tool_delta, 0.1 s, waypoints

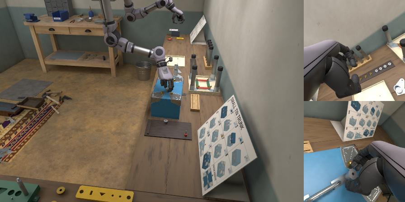R 101 650 1139, 0 100 0, 41 0 -91, 34, tips 15 22 124, 23 72 125, 5 72 125, -11 40 66, -27 37 60. L 225 420 1834, 5 100 0, -100 5 6, 7, tips 15 -31 108, 22 -62 109, 5 -43 74, -11 -40 66, -27 -38 59. Base. Camera 1623, 0 55 84, 100 0 0

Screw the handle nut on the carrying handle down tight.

R501501501500500501487t500508500i499493500m500491500r500500499l500500500 L500500500500500500501t500499500i500500500m500500499r500500499l500500500 B500500500
